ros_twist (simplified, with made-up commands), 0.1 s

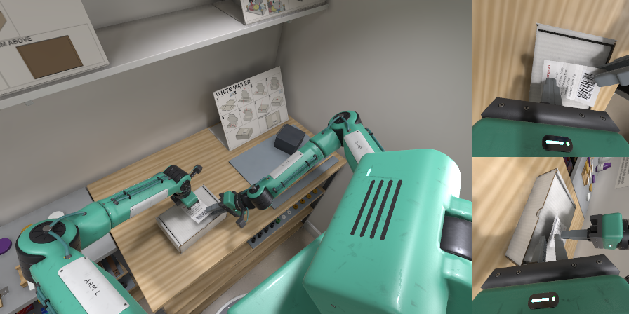R 495 -41 920, 48 63 -61, 36 50 79, 17. L 575 10 904, 2 -17 -98, -99 -13 0, 0. Base. Camera 112 206 1799, 48 -42 -77, -58 -81 8

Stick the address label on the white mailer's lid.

right_twist: {linear: {x: -0.052, y: -0.081, z: 0.010}, angular: {x: 0.00, y: 0.00, z: 0.00}}
right_gripper: {position: 0.017}
left_twist: {linear: {x: 0.000, y: 0.000, z: 0.000}, angular: {x: 0.00, y: 0.00, z: 0.00}}
left_gripper: {position: 0.000}
cmd_vel: {linear: {x: 0.000, y: 0.000}, angular: {z: 0.00}}
